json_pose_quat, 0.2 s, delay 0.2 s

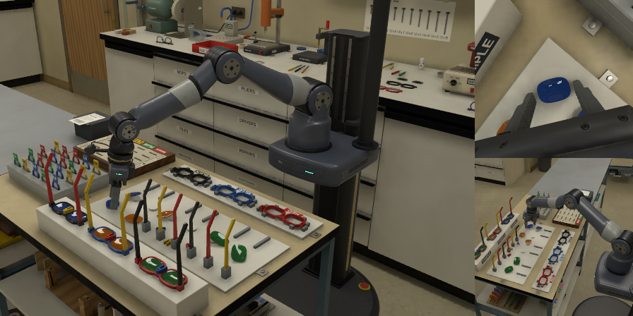R 713 -224 20, 17 -12 -98, -57 -82 0, 62. Base. Camera 1452 892 730, -69 -60 -41, -66 75 1
{"arm": {"position": [0.713, -0.224, 0.020], "rotation": [0.031, 0.948, -0.300, 0.101], "gripper": 0.062}, "base": [0.000, 0.000, 0.000]}

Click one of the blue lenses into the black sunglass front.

{"arm": {"position": [0.714, -0.225, 0.016], "gripper": 0.047}}
